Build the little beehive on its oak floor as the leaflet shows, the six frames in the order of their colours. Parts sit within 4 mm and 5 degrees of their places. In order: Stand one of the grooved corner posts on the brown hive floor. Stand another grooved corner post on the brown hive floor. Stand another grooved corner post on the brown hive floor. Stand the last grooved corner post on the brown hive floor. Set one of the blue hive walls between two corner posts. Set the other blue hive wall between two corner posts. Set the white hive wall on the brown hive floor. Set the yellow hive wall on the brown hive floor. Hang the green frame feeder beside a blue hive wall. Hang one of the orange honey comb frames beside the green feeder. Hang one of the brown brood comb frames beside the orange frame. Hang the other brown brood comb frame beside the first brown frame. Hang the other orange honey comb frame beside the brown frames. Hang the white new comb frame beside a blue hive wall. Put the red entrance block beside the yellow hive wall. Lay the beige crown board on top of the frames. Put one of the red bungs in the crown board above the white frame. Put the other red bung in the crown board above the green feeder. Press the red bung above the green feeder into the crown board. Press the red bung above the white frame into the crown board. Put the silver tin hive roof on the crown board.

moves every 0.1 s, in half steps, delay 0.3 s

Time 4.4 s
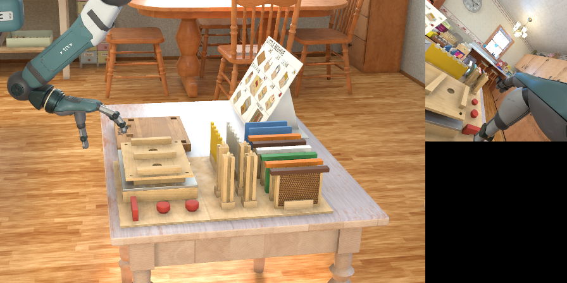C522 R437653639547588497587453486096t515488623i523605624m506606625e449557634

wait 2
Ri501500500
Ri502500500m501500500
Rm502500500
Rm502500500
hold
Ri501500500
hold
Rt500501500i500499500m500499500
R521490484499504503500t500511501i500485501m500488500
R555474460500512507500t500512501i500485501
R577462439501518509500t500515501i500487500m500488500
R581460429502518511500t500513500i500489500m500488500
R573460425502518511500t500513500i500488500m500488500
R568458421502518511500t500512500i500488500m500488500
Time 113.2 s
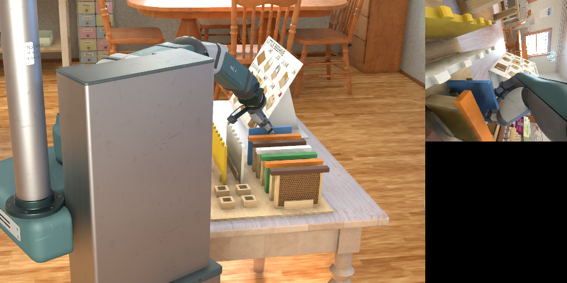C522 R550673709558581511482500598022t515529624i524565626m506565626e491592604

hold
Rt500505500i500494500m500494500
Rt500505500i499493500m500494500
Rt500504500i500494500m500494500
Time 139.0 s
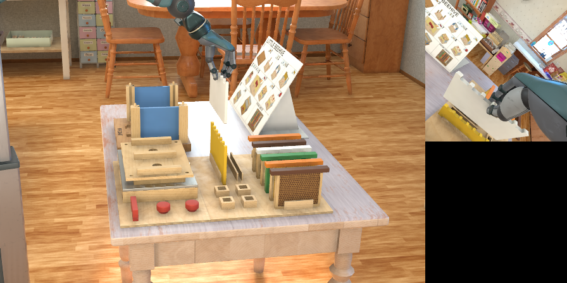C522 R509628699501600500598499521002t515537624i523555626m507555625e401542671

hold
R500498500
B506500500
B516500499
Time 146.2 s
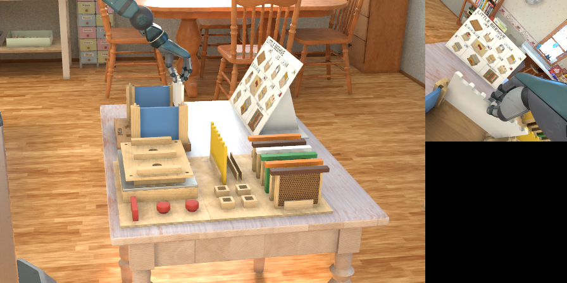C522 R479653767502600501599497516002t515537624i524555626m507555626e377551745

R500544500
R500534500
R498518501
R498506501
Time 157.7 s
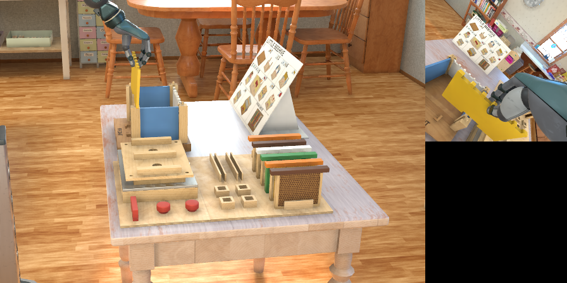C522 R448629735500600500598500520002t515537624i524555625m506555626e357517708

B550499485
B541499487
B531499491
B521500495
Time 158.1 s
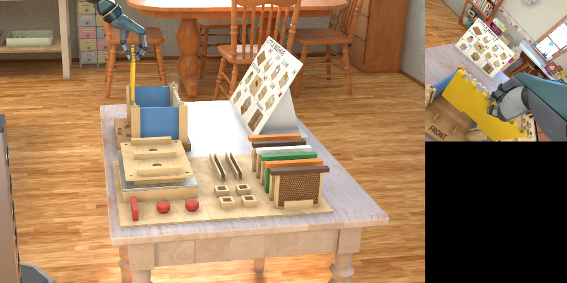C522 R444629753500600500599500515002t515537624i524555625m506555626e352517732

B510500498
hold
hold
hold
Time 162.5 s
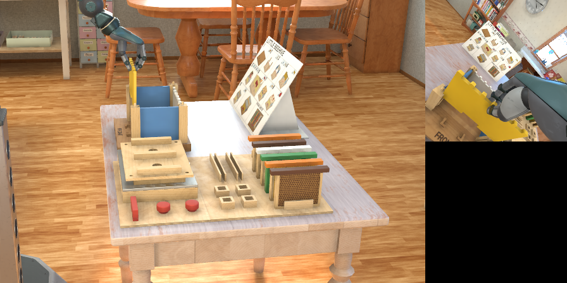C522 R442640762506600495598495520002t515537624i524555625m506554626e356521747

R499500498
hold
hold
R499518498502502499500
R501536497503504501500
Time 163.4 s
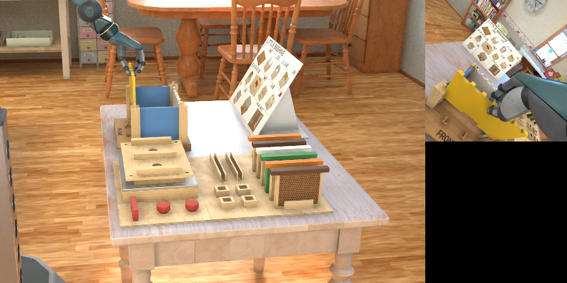C522 R442645761506600496598495519002t515537624i524555625m506554626e360523747

R500556500
R500554500
R499546498
R499534498
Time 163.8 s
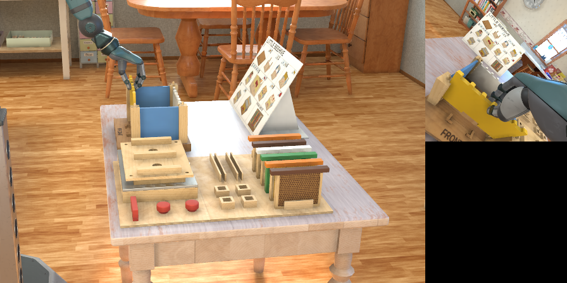C522 R442657760506600498599494516002t514537624i524555625m506555626e368529748

R500518500
R500506500
hold
hold
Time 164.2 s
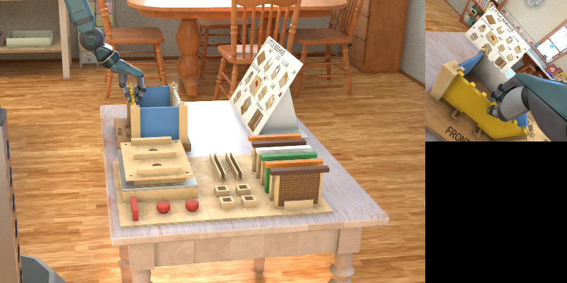C522 R442667760506600498599494516002t514537624i524555625m506555626e374536748

Rt501515495i498493497m499492496
Rt500505499i499498499m500497499
Rt500499500i500501500m500501500
Rt500497500i500503500m500503500
Rt500495500i500505500m500505500
Rt501493499i500508500m500509499
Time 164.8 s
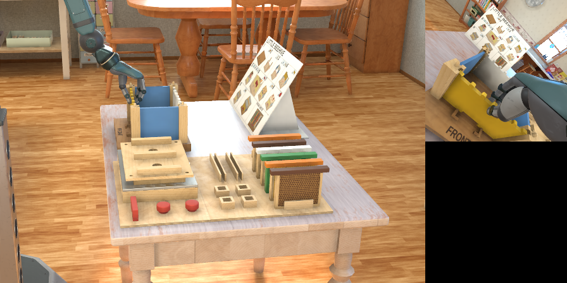C522 R442668760506600498599494516004t514536625i524555625m506555626e375536749

Rt501496500i500506500m500507499
Rm500504499
R500498500
R500486500t500501500m500499500
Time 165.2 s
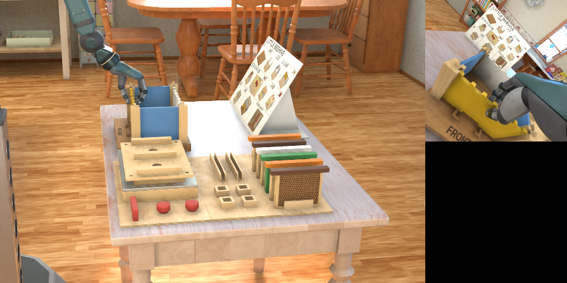C522 R442668760506600498599494516016t515530624i524561625m507562626e375537748

R500472500
R500456500
R500446500
R500434500
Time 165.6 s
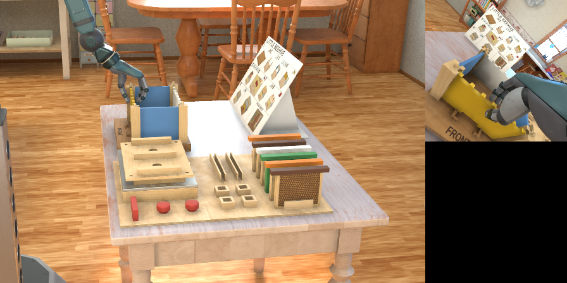C522 R442666760506600498599494516019t515530624i524563625m506564625e374536748

R500430500
R500452500
hold
hold
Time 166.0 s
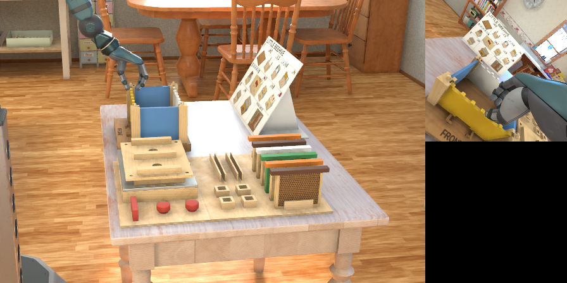C522 R442654760506600498599494516018t515530624i524563625m506563625e367529747

R500500500
hold
Rt500495501i500506502m500497498
Rt500483502i498520503m499485486
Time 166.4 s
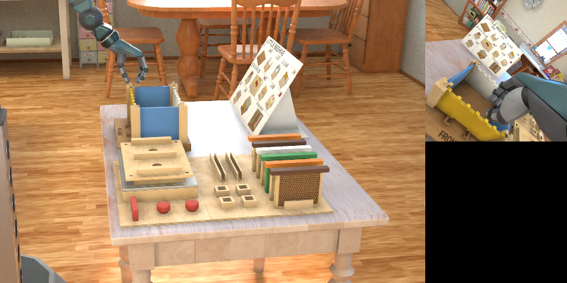C522 R442650760506600498599494516018t515530624i524563625m506563625e363525747

Rt500468501i495533501m499482469
Rt500465498i495534497m499485458
Rt500473496i494523495m500495465
Ri495511497m501500482
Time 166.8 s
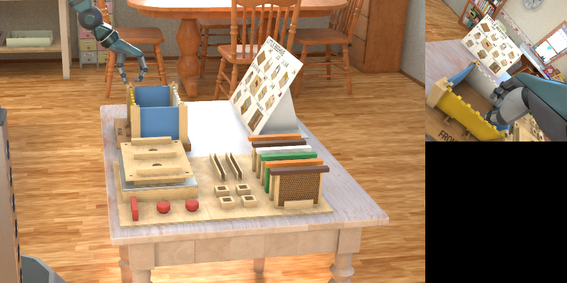C522 R442650760506600498599494516029t515521626i523576628m506553617e363525747

Rm501500493
hold
Ri500501500m500500498
R513502506497496499500t500516502i500485502m500500499
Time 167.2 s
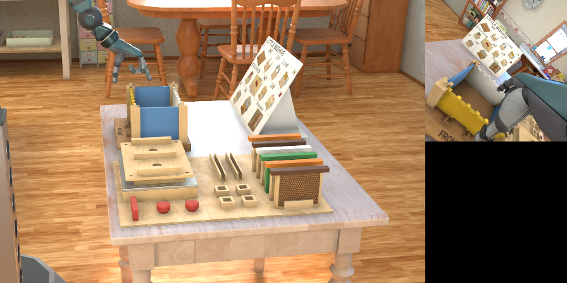C522 R442650760506600498599494516069t515489623i516604624m506544576e363525747

R543504522490484495500t500518502i500482502
R569506537485474491500t501516501i500485501
R580506546481470489500t500512500i500489500
R579504549481468489500t500512500i500489500
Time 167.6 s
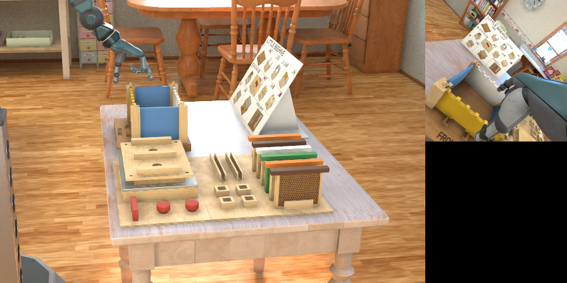C522 R444650761507600496598494519060t515495624i515597625m506544574e363525747

R577504553481468489500t500515500i500489500
R576504556481470489500t500512500i500489500
R576504559481470486500t500509500i500495500
R575502561481470486500t500502500i500494500
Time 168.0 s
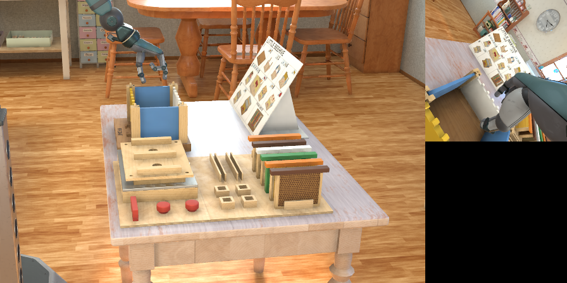C522 R461651770516598485591491541034t515513625i515581626m506544574e371533751

R574502564481470486500t500502500i500496500
R573502565481470486500t500502499i500494499
R571502571480470484500t500501500i500498500
R570500572480470484500
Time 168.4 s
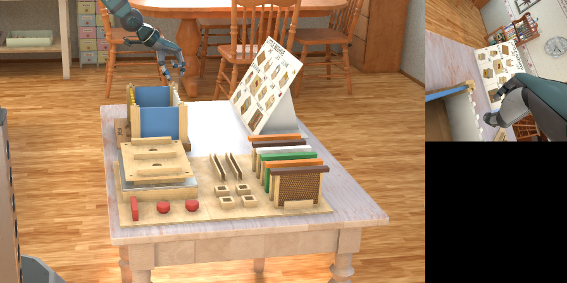C522 R477651782529593476579491561021t515522625i515572626m506544574e378542757

R569500574480472484500
R569500577480472484500
R567500583480472484500
R557500570483476485500
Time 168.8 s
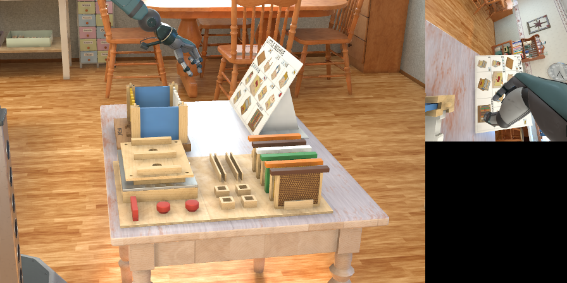C522 R493651796544585471563494578018t515523624i515570626m506544574e385555764

R530500540491486489500
R508498512
hold
hold
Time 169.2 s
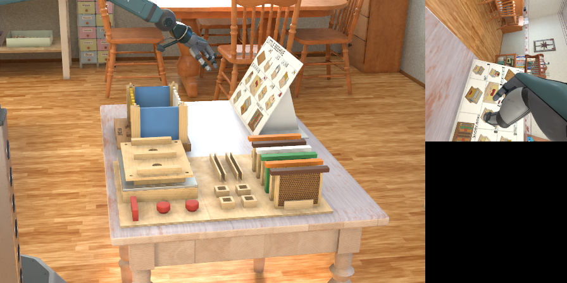C522 R507651811557576469547500588018t515523625i515570626m506544574e389573770

hold
hold
B498500501
B495500502
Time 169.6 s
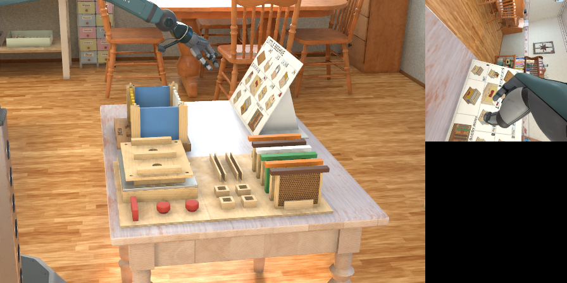C522 R507651811558575470547500588018t515523625i515570626m506544574e389575771

B491500503
B486500504
B482500506
B478500508
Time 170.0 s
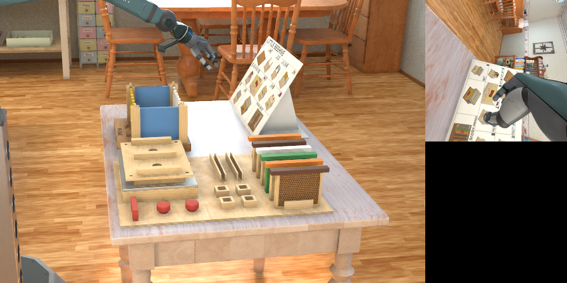C522 R507651811558575470546500589018t515523625i515570626m506544574e390575770

B474500510
B469500511
B465500512
B462499513
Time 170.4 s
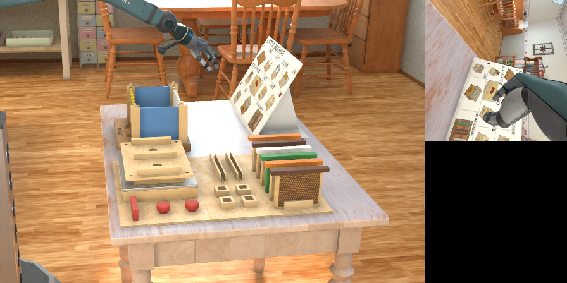C522 R507651806559575471545500589018t515523625i515570626m506544574e390575764

B458499514
B455499514
B451499514
B448499517
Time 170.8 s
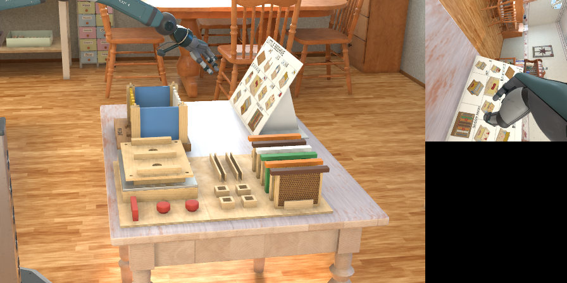C522 R507651799560575473541499591018t515523625i515570626m506544574e392575753

B444499518
B442499518
B439499519
R499500503 B436499520
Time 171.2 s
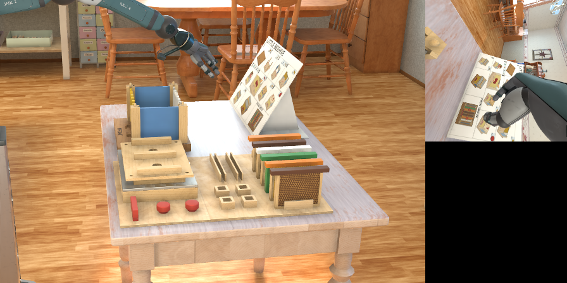C522 R508651787561575476537499593018t515523625i515570626m506544574e395575736

R499500503 B433499522
B431498523
B430498524
B429498522
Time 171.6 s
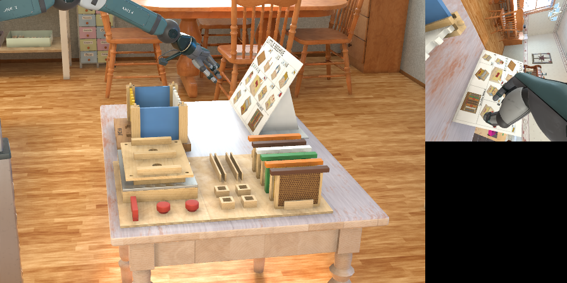C522 R510651773563575480532499595018t515523625i515570626m506544574e400575716

B427499522
B425498524
B423498525
B423498525
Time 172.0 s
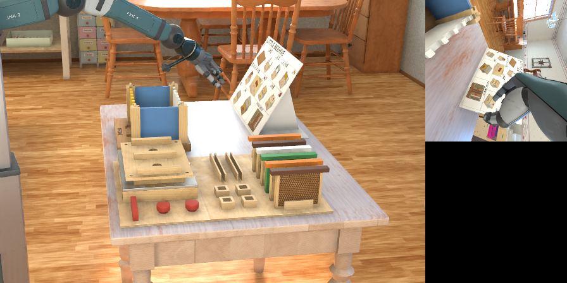C522 R513651757564575484525499597018t515523625i515570626m506544574e407575693

R500500500 B423498524
B423498525
B422498524
B422498524
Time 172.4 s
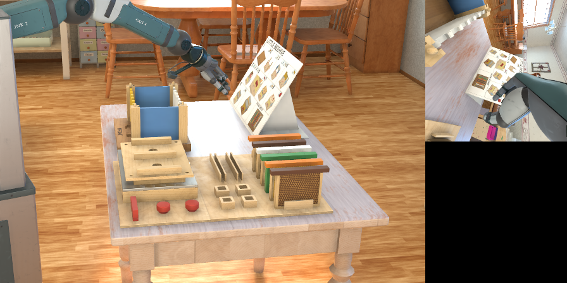C522 R518651740565575489518499598018t515523625i515570626m506544574e417575668

B422498525
B424498524
B425498524
B425498524
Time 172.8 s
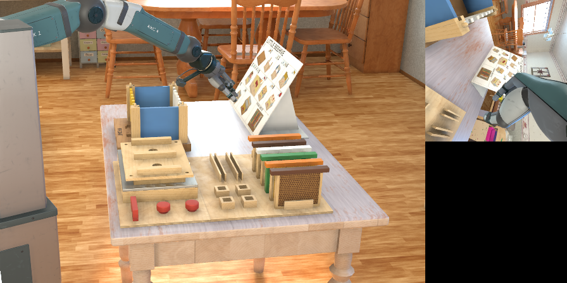C522 R524651723565575494510499599018t515523625i515570626m506544574e428575644

B426498523
B428498523
B430498522
B433499521
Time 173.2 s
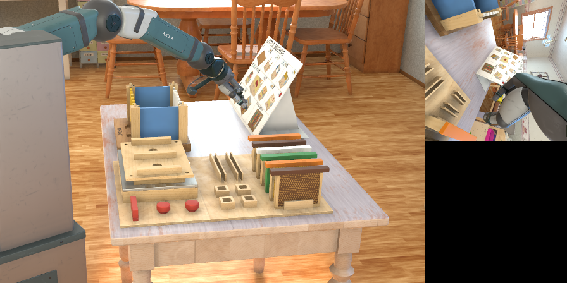C522 R530651707566575499503499600018t515523625i515570626m506544574e441575621

B434499520
B437499521
B439499521
B442499519
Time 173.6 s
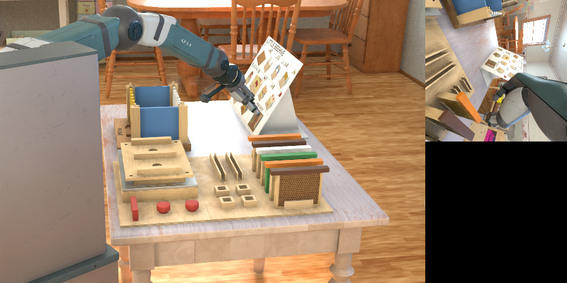C522 R538651692566575503496499600018t515523625i515570626m506544574e455575601

R502500499 B445499518
B449499516
B452499515
B455499514
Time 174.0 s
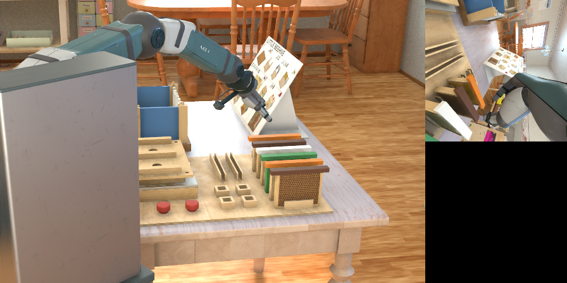C522 R545651680565575507490499600018t515523625i515570626m506544574e468575584

B458499513
B462499512
B466499510
B470499509
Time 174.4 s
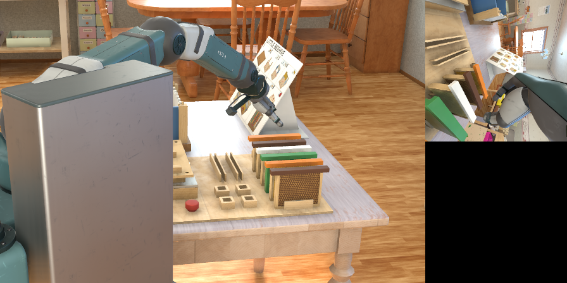C522 R552651671565575510486499599018t515523625i515570626m506544574e479575571

B475499507
B479500505
B483500504
B487500504
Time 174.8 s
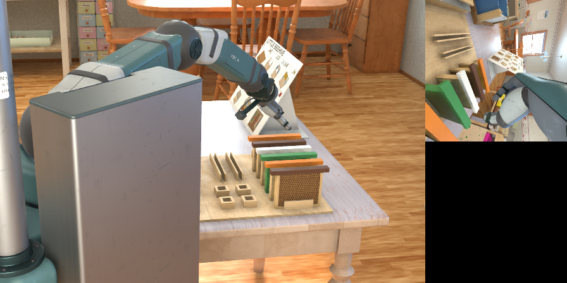C522 R556651665565575512482499598018t515523625i515570626m506544574e487575562

B491500504
hold
hold
hold
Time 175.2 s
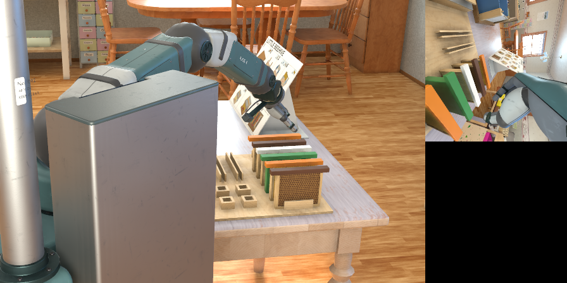C522 R559651662565575513482499598018t515523625i515570626m506544574e492575558

R496538500 B500500500
R496576500
R496588500
R496574500
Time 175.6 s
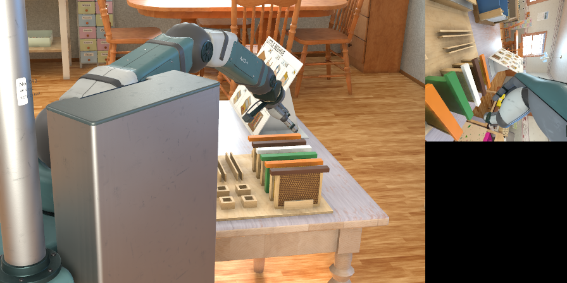C522 R559651662565575513481499598018t515523625i515570626m506544574e493575557

R497556499
R497544499
R498524501
R498508501
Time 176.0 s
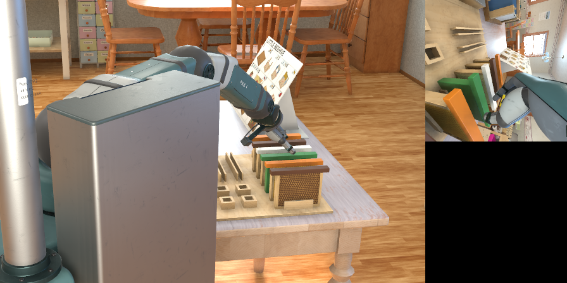C522 R559669662564576513481500598018t515523625i515570626m506544574e493586559

hold
hold
Rt500505500i500494500
hold
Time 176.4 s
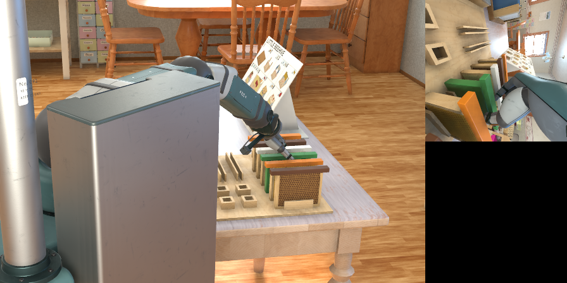C522 R558673662564575513481499598018t515523625i515570626m506544574e493592559

Rt500505500i500494500
Rt500505500i500494500
Rt500505500i500494500
Rt500505500i500493500
Rt500503499i500495499
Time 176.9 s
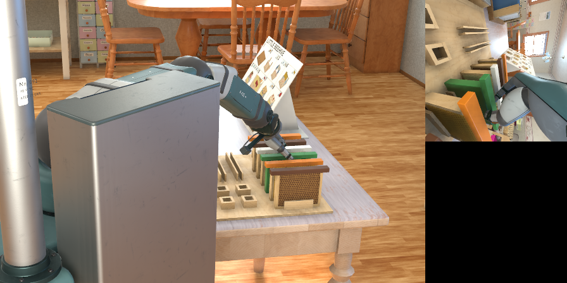C522 R558673662564575513481499598011t515528625i516565626m506544574e493592559

Rt501508497i502491496m500500498
Rt501512496i502488495m500500497
Rt501513496
Rt501513496i502488496m500500497
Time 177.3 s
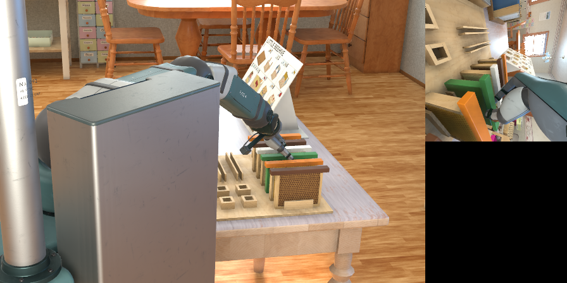C522 R558673662564575513481499598008t515530625i515561627m506544574e493592559

Rm500500497
R500496500t501512497m500500497
R500478500
R500454500m500500497
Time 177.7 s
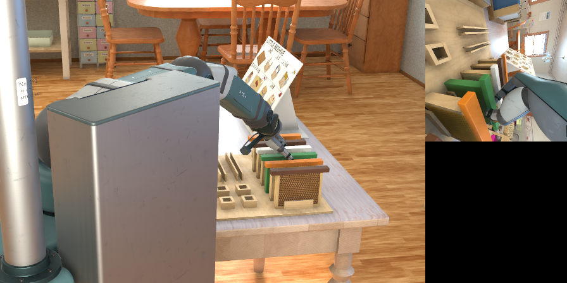C522 R558673662564575513481499598007t515530624i516560625m506544571e493592559

R500432500
R499416498500500500500
R499402498t501513496m500500497
R500394500
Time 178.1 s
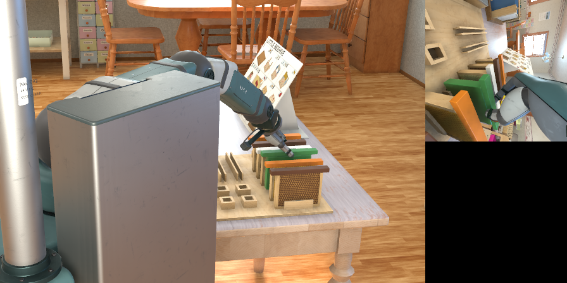C522 R559668662564575513481499598007t515530624i516560625m506544568e493588559

R500392500
R494396502t501512497m500501498
R474406515500496500500
R450426530500492500500
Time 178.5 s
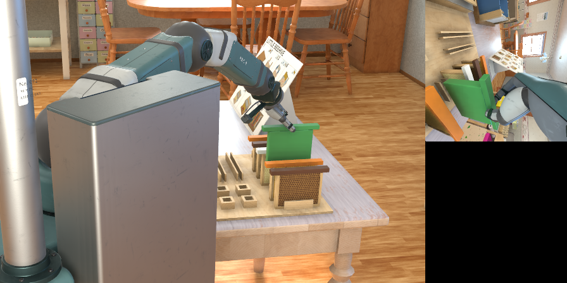C522 R558649662565575513481499598007t515530624i516560625m506544565e492573557

R427458542500488500500
R413486546500486500500
R404502547500484500500
R400504545500484500500
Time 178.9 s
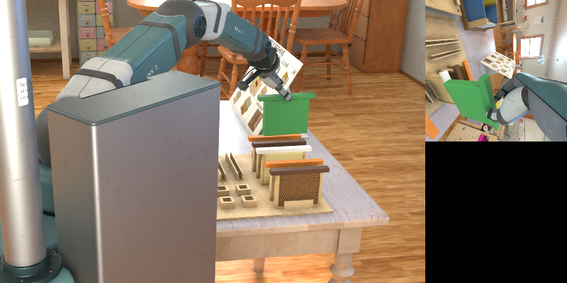C522 R553629665564575515478499598007t515530624i516560625m507545563e488562555

R399502543500484500500
R397502540500486500500
R398502537500486500500
R396502534500486500500
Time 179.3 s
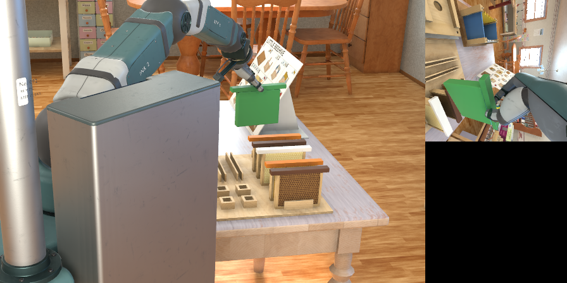C522 R534628675562575522468499595007t515530624i516560625m507545563e481562558

R395502532500486500500
R393502530500484500500
R393502526500484500500
R400502521500486500500
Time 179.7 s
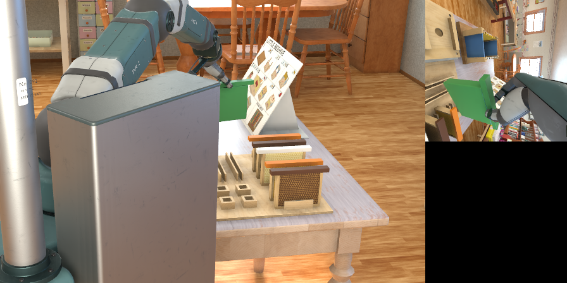C522 R512628683559575528458499591007t515530624i516560625m507545563e473562562

R435500513
R474500505
R496500500500500500500
hold
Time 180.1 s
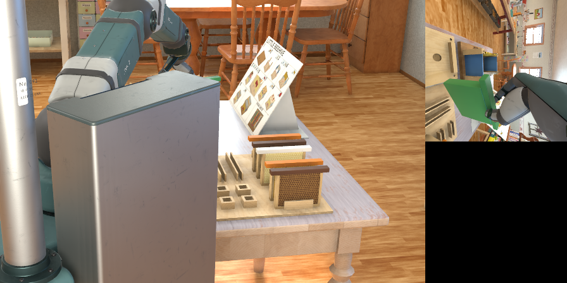C522 R491629689556575535448500586007t515530624i516560625m507545563e464563564

R497500499500500500500
hold
B502500500
B510500499
